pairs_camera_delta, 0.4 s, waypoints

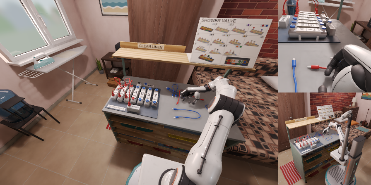R 432 88 857, -31 87 40, -74 -48 47, 16, tips 24 40 155, 24 94 157, 9 62 105, -14 57 94, -31 55 85. Base. Head 14 43. Camera 1541, 0 -73 -69

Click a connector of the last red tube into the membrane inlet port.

position x=-9 y=+1 z=-2 rotation rx=-0.2 ry=+0.0 rz=+0.1 index index_x=+0 index_y=+0 index_z=+0 middle middle_x=+0 middle_y=+0 middle_z=-1 ring ring_x=+0 ring_y=+1 ring_z=-1 little little_x=+0 little_y=+0 little_z=+0
